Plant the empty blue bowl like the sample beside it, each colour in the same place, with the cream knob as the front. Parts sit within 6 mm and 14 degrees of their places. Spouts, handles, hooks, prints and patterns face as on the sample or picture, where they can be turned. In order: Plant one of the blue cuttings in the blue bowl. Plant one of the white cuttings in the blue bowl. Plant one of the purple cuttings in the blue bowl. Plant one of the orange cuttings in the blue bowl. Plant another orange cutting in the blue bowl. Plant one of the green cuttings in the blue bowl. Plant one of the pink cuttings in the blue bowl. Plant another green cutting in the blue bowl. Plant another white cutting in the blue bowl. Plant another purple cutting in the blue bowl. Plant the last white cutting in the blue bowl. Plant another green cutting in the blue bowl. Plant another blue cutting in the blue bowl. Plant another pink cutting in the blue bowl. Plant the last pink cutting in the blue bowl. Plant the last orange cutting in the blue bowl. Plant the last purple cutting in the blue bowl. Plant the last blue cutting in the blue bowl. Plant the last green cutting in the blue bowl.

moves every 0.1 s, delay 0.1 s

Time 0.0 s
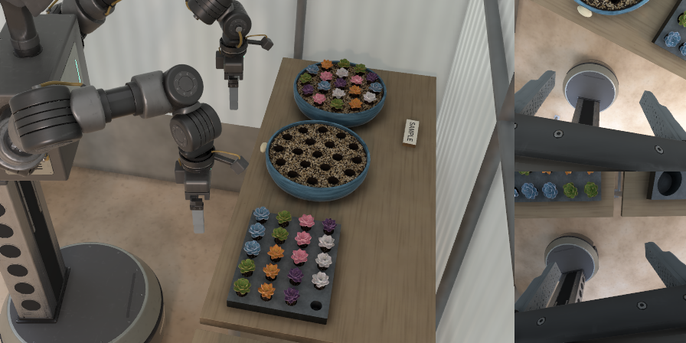C543 R475742477500600500502500400110e415669459 L488750588500600500502500400110e444677633

hold
B500500497
B500500488
B500500474
R499500498 B500500461
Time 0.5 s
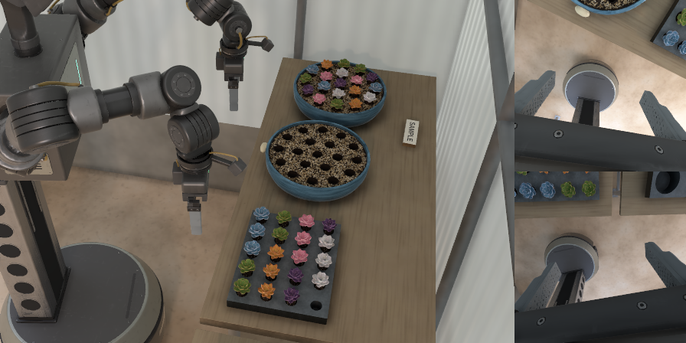C543 R472742474500600500498500400110e411669457 L489750584500600500499500400110e446677630

L499499497 B500500450
R498500497 B500500440
B500500432
L499500499 B500500426
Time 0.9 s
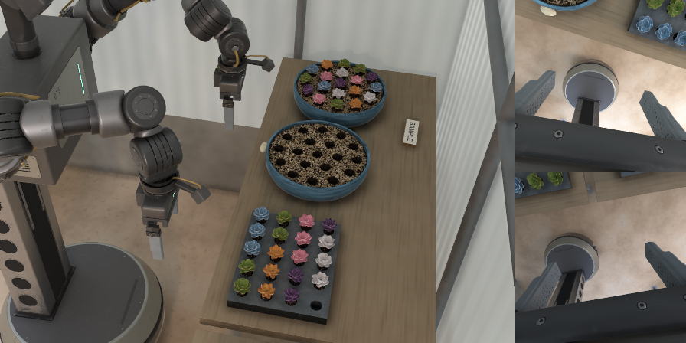C543 R453742455500600500482500402110e390669449 L488750560500600500482500402110e453677614

B500500421
R499500500 B500500419
B500500419
B500500422
